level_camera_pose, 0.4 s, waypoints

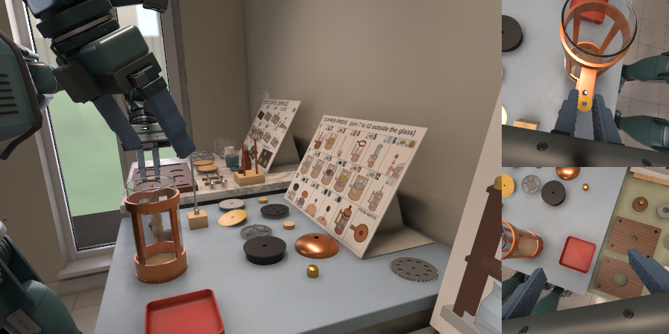R -118 56 376, 30 90 31, 73 -1 -68, 107. L -243 182 713, 14 86 -50, -96 -1 -29, 19. Base. Camera 367, -1 24 97, 100 6 0
R470514344530590531573499432107 L439546428514586450404499471019 B500500500

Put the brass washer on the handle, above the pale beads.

R470514344530590532574500432107 L440546427515586450404499471013
